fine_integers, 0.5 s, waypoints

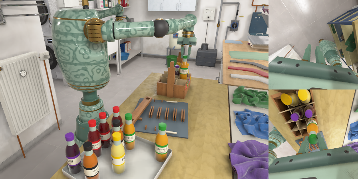R 579 -270 1110, -14 -14 -98, 69 -72 1, 28. L 415 494 1160, 0 0 -100, 3 -100 0, 16. Base. Camera -180 -1239 1440, 35 84 -42, 92 -39 -2
57874,-27038,111046,28336,11306,-2727,2830,41461,49387,115992,31405,424,12,1624,0,0,0

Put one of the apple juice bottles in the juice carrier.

57793,-27062,103378,28337,11300,-2757,12,41439,49395,116000,31392,429,25,1624,8,5,1
